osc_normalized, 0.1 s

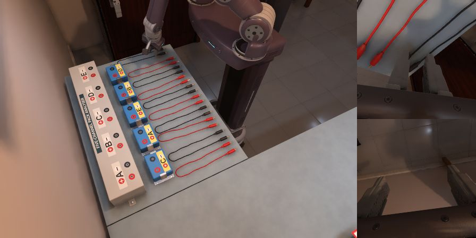R 398 -504 126, 0 0 -100, 0 100 0, 94. L 321 -175 72, -6 -34 -94, 54 -80 26, 25. Base. Camera 613 705 870, -24 -49 -84, -90 44 0

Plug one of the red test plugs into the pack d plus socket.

[0.000, 0.000, 0.000, 0.000, 0.000, 0.000, -1.00, -0.095, 0.079, -0.022, 0.045, 0.030, -0.148, 0.46, 0.000, 0.000, 0.000]
